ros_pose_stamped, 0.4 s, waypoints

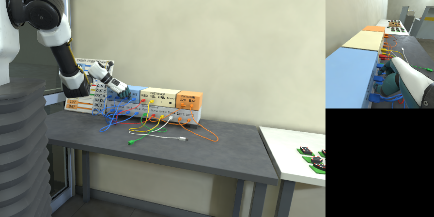R 543 -476 146, 45 -34 -83, -61 -79 0, 16, tips 14 25 124, 15 69 125, 7 43 68, -10 41 61, -22 40 55. Base. Camera -781 -357 395, 94 -25 -23, -24 -97 6
pose: {position: {x: 0.5434, y: -0.4756, z: 0.1456}, orientation: {x: 0.905, y: -0.307, z: 0.279, w: 0.093}}
gripper: {position: 0.0161}
thumb: {thumb_x: 0.0140, thumb_y: 0.0252, thumb_z: 0.1241}
index: {index_x: 0.0151, index_y: 0.0691, index_z: 0.1252}
middle: {middle_x: 0.0068, middle_y: 0.0434, middle_z: 0.0683}
ring: {ring_x: -0.0100, ring_y: 0.0413, ring_z: 0.0609}
little: {little_x: -0.0217, little_y: 0.0400, little_z: 0.0553}
base: {forward: 0.0000, left: 0.0000, turn_left: 0.000}

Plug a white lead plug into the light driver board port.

pose: {position: {x: 0.5193, y: -0.4681, z: 0.1664}, orientation: {x: 0.906, y: -0.302, z: 0.282, w: 0.092}}
gripper: {position: 0.0159}
thumb: {thumb_x: 0.0148, thumb_y: 0.0253, thumb_z: 0.1240}
index: {index_x: 0.0148, index_y: 0.0695, index_z: 0.1248}
middle: {middle_x: 0.0062, middle_y: 0.0435, middle_z: 0.0736}
ring: {ring_x: -0.0099, ring_y: 0.0412, ring_z: 0.0634}
little: {little_x: -0.0215, little_y: 0.0399, little_z: 0.0570}
base: {forward: -0.0002, left: 0.0003, turn_left: 0.001}
